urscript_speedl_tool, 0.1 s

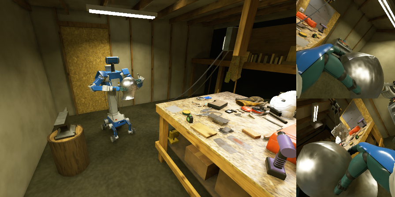R -305 441 1558, 73 13 67, 67 1 -74, 96, tips 4 -22 117, 18 112 121, 2 111 124. L -180 396 1669, -76 12 -64, -63 9 77, 96, tips 14 22 119, 21 -106 124, 4 -112 124. Base. Camera 1553, 0 35 94, 100 0 0

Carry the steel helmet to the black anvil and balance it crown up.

speedl(in_tool([0.002, 0.000, 0.005, 0.00, 0.00, 0.00]), a=5) # right
rq_move(0) # right
set_thumb([0.000, 0.000, 0.000]) # right
set_index([0.000, 0.000, 0.000]) # right
set_middle([0.000, 0.000, 0.000]) # right
speedl(in_tool([-0.001, 0.000, -0.005, 0.00, 0.00, 0.00]), a=5) # left
rq_move(0) # left
set_thumb([0.000, 0.000, 0.000]) # left
set_index([0.000, 0.000, 0.000]) # left
set_middle([0.000, 0.000, 0.000]) # left
set_base([-0.114, -0.314, -0.16])
